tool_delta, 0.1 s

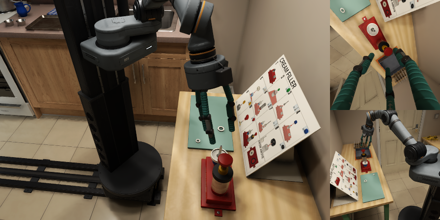R 129 482 460, 21 93 -30, 97 -18 14, 69. Base. Camera 1615, -2 66 75, 100 2 0

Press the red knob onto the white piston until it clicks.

R511494480499499500504 B500500500
